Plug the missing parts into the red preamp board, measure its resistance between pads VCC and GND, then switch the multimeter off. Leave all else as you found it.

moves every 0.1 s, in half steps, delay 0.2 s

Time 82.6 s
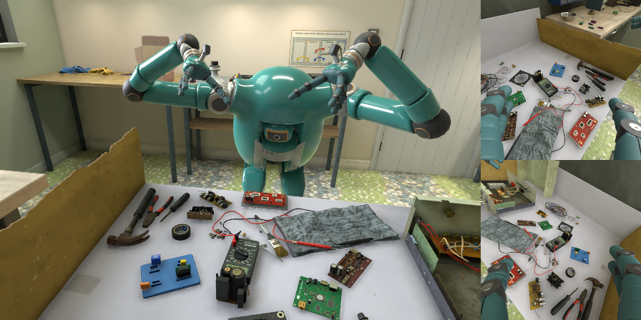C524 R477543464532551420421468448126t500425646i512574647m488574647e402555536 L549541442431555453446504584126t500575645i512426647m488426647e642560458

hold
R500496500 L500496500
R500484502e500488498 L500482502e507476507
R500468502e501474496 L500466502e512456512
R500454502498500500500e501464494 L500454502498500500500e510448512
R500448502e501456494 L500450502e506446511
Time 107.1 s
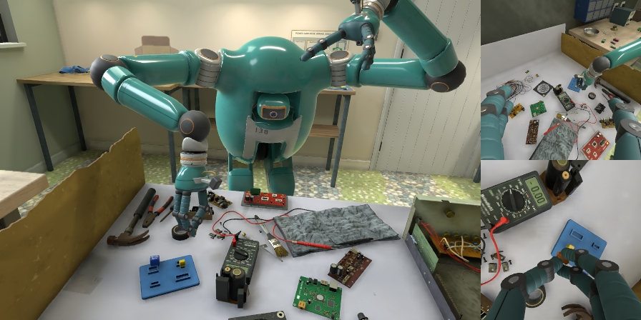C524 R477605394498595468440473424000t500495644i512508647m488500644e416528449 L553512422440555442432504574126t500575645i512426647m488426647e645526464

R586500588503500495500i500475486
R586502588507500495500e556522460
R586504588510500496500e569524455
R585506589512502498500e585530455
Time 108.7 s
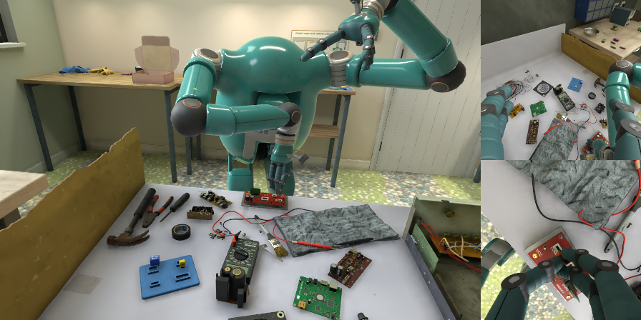C524 R533614454493599487440486422000t500495644i512508647m488499643e470551430 L553513422440556442432504574126t500575645i512426647m488426647e645527464

R502508502492520489500
R502512502490522490500
R502512502490520490500
R500512502495512493500
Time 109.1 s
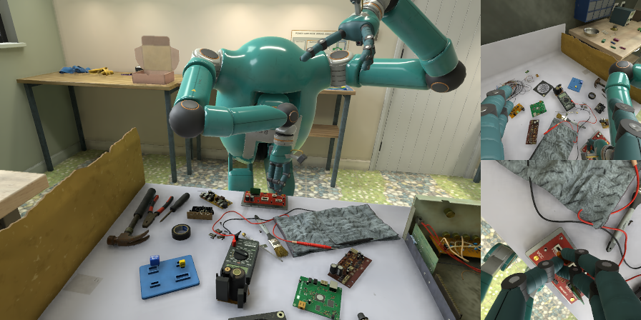C524 R533615455497599485433486427000t500495644i512508647m488499643e468552430 L553513422440556442433504574126t500575645i512426647m488426647e645527464

R498512502
R500508500t500521487i500474485
hold
hold
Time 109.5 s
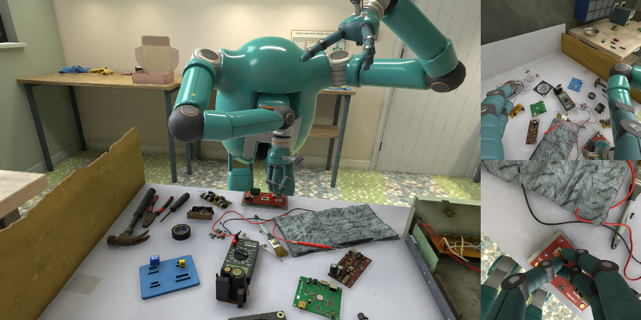C524 R534617455500598481426487434000t500495644i512508647m488499643e467556431 L553513422440556442432504574126t500575645i512426647m488426647e645527464

hold
R500504500
R500506500498502502500
R500508500
R500508500
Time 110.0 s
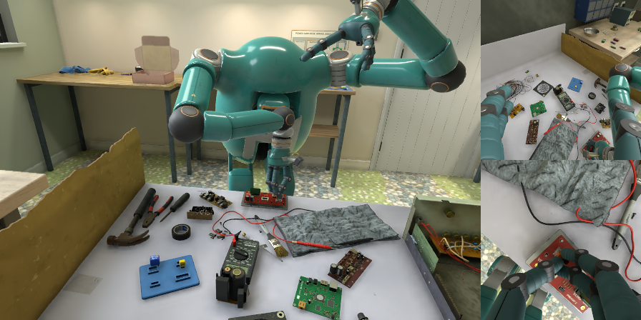C524 R534618455500598481426487434000t500495644i512508647m488499643e468556431 L553513422440556442432504574126t500575645i512426647m488426647e645527464

R498508500
R498510500
R498512500
R498514500t500520488
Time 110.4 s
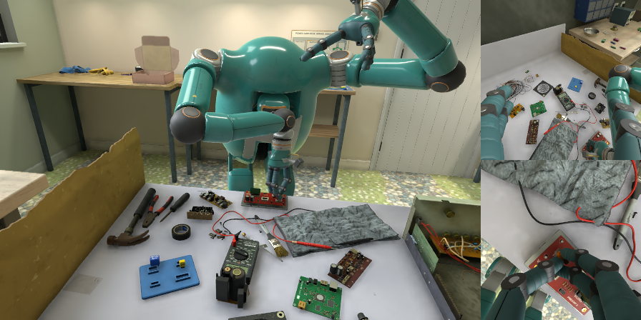C524 R534619455499598480426486435000t500495644i512508647m488499643e468557432 L553513423440556442432504574126t500575645i512426647m488426647e645527464

R498516500
R498516502
hold
R496514501
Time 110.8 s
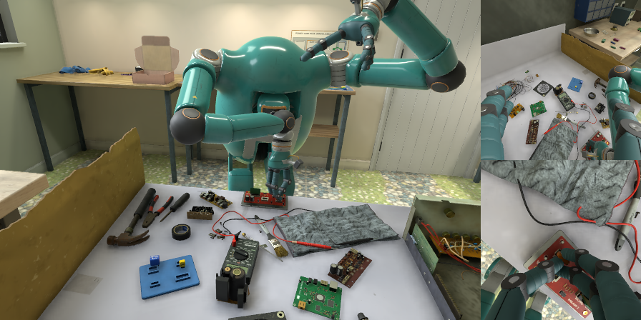C524 R534620455499598479426486435000t500495643i512508646m488499643e468557432 L553513423440555442432504574126t500575645i512426647m488426647e645527464

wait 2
R498506500
R500498500t500515493i500479490m500490495
Rt500505498i500492497m500497498
Rt500500499i500501500m500501500
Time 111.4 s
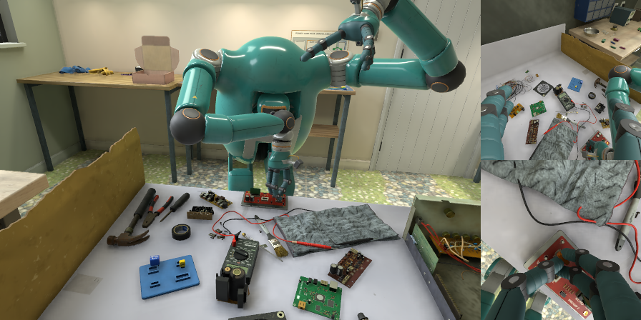C524 R534620455499598479426486435000t500495643i512508646m488499643e468557432 L553513423440556442432504574126t500575645i512426647m488426647e645527464

Rt500499499i500502500m500502500
Rt500497499i500503499m500503499
Rt500496500i500504500m500504500
R500500500t500495501i500504500m500509502
Rt500494502i500504500m500511503
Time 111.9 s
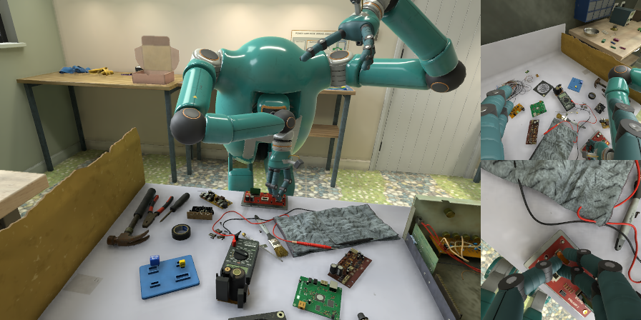C524 R534620455499598480426486435000t500493643i512511646m488501643e468557432 L553513422440555442432504574126t500575645i512426647m488426647e645527464

Rm500512504
Rt500497501i500500499m500511503
Rt500498501i500499500m500509503
Rm500503501
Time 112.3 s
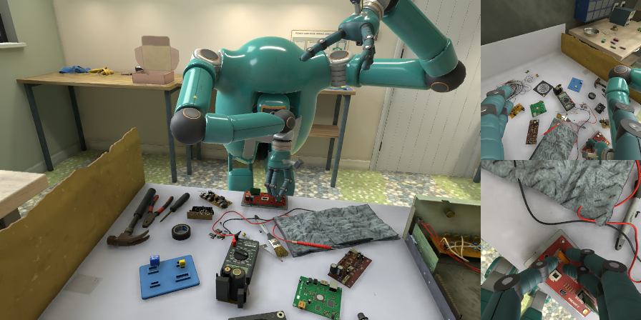C524 R534620455499598480426486435009t500487645i512515646m488511646e468557432 L553513423440555442432504574126t500575645i512426647m488426647e645527464

Rm500499500
Rm500497499
Rt500498500
R500500500
R500490502t500498501
R501476504
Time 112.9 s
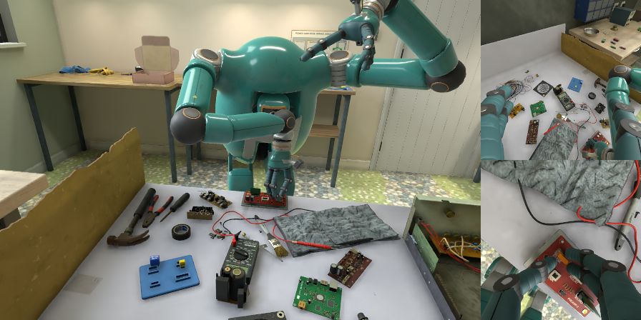C524 R534620455499598480426486435011t500486645i512514646m488514647e468557432 L553513422440556442432504574126t500575645i512426647m488426647e645527464

R500462500
R497452494502502500500t500496500i500505500m500504500
R480456481501516496500t500492499i500509500m500509500
R459464464500534490500e437472499
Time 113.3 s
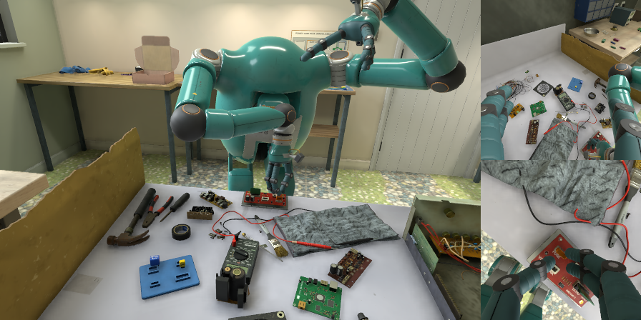C524 R534614455499598480426486435013t500484646i512514646m488514647e469555431 L553513422440556442432504574126t500575645i512426647m488426647e645527464

R433472443500550486500
R414478428499560484500t500498500
R405486421501566484500
R405490419502566486500
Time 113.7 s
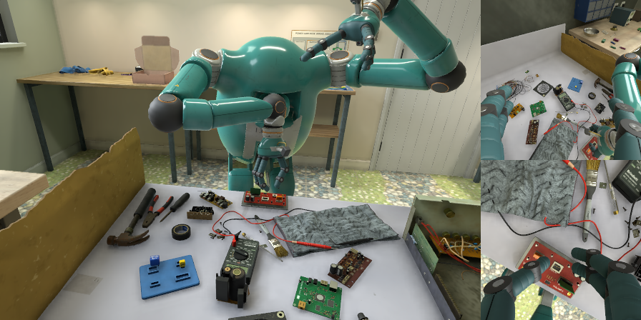C524 R523606445502598480409493458029t500476645i512522646m488523647e456549431 L553513422440555442433504574126t500575645i512426647m488426647e645527464

R404494417502566487500
R404496417504566489500
R405500419507568491500
R404502417507568493500
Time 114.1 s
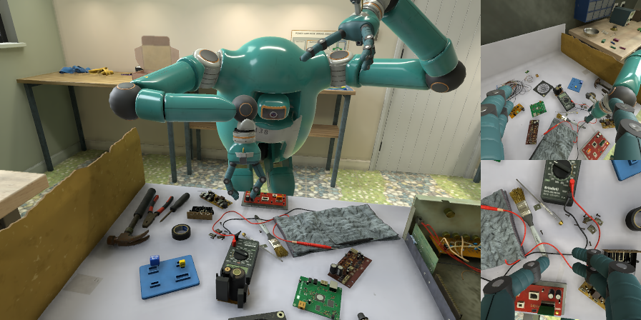C524 R503604428503598481400504507030t500476645i512523646m488523647e429544441 L553513422440555442433504574126t500575645i512426647m488426647e645527464

R406504417507566493500e459476534
R407504419509566494500
R407508421511566496500
R407512421511566496500
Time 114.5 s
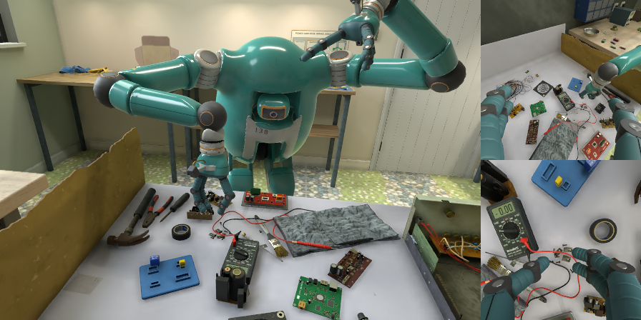C524 R482604410500599486417508554030t500476645i512523646m488523647e416539450 L553513422440555442433504574126t500575645i512426647m488426647e645527464

R409516418514566498500
R411522422514564498500
R430532439512554500500
R450536458508542501500
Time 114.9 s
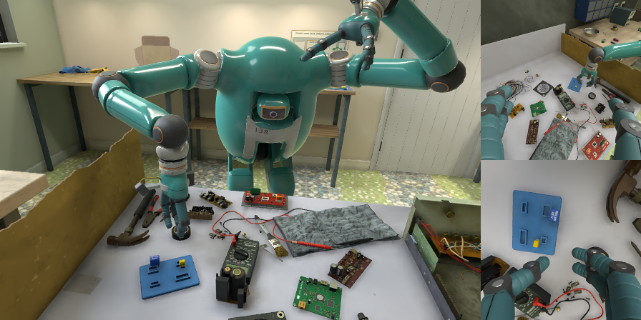C524 R463607393499600497453502588030t500476645i512523646m488523647e414538451 L553513423440556442432504574126t500575645i512426647m488426647e645527464

R474524478504524501500
hold
hold
hold
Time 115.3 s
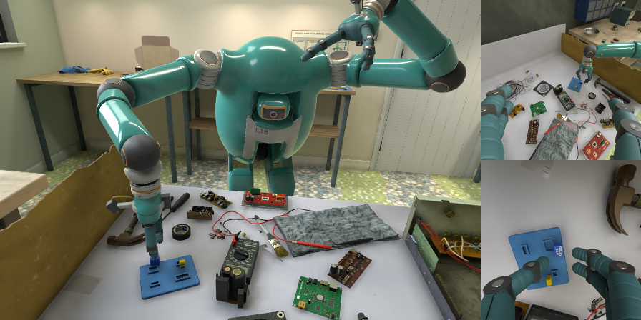C524 R454613385500600504478497597030t500476645i512523646m488523647e418542448 L553513422440556442432504574126t500575645i512426647m488426647e645527464

R497516496502500502500
R495530495504502501500t500503499i500498499m500497499
R495532497t500502500i500498500m500498500
R498528498t500503500i500498500m500498500
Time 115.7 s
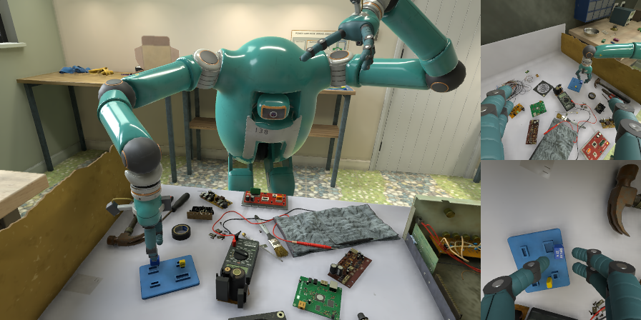C524 R453615385499600504478495597030t500476645i512523646m488523647e419543448 L553513423440556442432504574126t500575645i512426647m488426647e645527464

R500522500t500505499i500496499m500496499
R500516500t500501500i500499500m500499500
R500508500t500499500
Ri500501501m500501501
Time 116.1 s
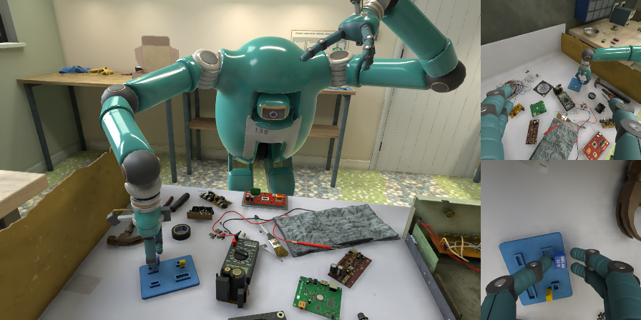C524 R453621384499600505478495597023t500480645i512520646m488520646e421546447 L553513422440556442432504574126t500575645i512426647m488426647e645527464

Rt500503501i500497501m500497501
Ri500496500m500495500
Ri500495500
Rt500505500i500495500m500494500
Rt500506500i500495500m500495500
